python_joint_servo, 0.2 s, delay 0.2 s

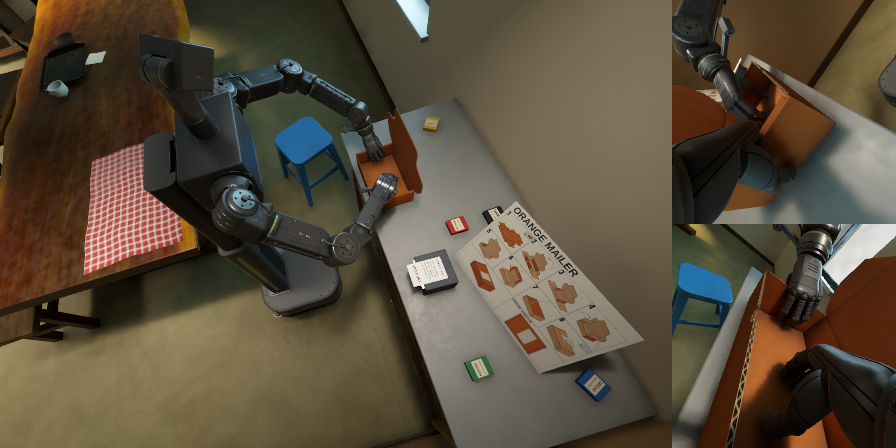R joints 46 25 -70 77 64 -45 -21, 527 -29 15, 0 0 -100, 46 89 0, 51, tips 12 6 105, 17 70 105, 3 69 105, -11 71 102, -23 73 92. L joints 59 39 -89 77 99 -37 -73, 539 136 19, 26 3 -96, 1 100 4, 5, tips 14 -36 103, 20 -52 104, 2 -54 103, -14 -51 100, -24 -50 93. Torso joints 830. Base. Camera 305 -661 1119, -1 45 -89, 95 -27 -14
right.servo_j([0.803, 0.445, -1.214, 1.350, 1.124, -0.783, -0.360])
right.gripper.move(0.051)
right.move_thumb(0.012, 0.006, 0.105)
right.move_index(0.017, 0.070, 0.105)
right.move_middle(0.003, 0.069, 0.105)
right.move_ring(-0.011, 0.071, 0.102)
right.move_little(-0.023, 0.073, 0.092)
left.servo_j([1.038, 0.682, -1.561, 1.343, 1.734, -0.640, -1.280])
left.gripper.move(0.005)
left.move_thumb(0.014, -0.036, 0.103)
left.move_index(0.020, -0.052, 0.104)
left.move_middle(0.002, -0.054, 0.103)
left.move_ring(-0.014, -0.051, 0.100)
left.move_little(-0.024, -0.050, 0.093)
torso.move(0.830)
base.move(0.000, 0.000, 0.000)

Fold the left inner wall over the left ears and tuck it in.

right.servo_j([0.794, 0.436, -1.218, 1.323, 1.138, -0.770, -0.385])
right.gripper.move(0.052)
right.move_thumb(0.013, 0.010, 0.104)
right.move_index(0.017, 0.071, 0.106)
right.move_middle(0.003, 0.075, 0.107)
right.move_little(-0.023, 0.072, 0.092)
left.servo_j([1.037, 0.678, -1.560, 1.341, 1.736, -0.637, -1.272])
left.gripper.move(0.000)
left.move_thumb(0.018, -0.064, 0.085)
left.move_index(0.018, -0.038, 0.097)
left.move_middle(0.003, -0.045, 0.099)
left.move_ring(-0.012, -0.043, 0.096)
left.move_little(-0.018, -0.037, 0.088)
